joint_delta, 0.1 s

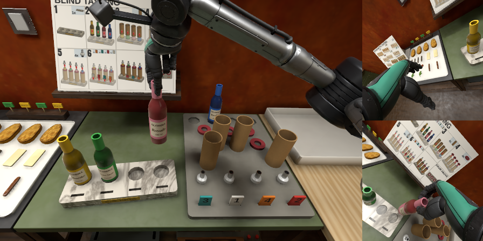R joints 93 44 -65 110 62 -98 64, 516 -127 326, 0 2 -100, 100 -9 -1, 17, tips 15 30 124, 23 62 125, 6 62 125, -10 44 56, -22 42 51. L joints 79 99 -66 126 78 -62 32, 431 369 242, 0 0 -100, -100 0 0, 96, tips 15 12 123, 21 -106 124, 4 -106 125, -13 -107 122, -28 -104 102. Torso joints 271. Base. Head -22 33. Camera 126 -33 537, 72 -31 -62, -37 -93 4

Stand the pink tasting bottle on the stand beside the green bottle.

R484446469513465499560485t501517494i498490497m500491496r500499500l500500500 L500501500501501500500500 B500500500 E501499
